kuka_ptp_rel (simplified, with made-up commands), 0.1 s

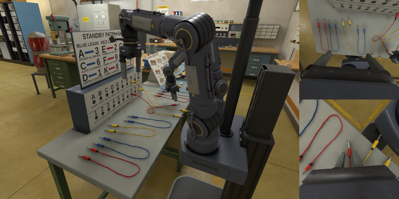R joints -46 26 -44 124 -16 51 152, 314 -225 56, -19 -20 -96, -71 71 -1, 26. L joints -25 12 -1 79 -18 98 22, 410 173 333, 0 0 -100, 0 -100 0, 110. Torso joints 524. Base. Camera 19 797 544, 39 -81 -43, -90 -44 1

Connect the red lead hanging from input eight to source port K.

R: PTP_REL {A1 0.42, A2 0.56, A3 0.17, A4 0.14, A5 0.18, A6 -0.73, A7 -0.14}
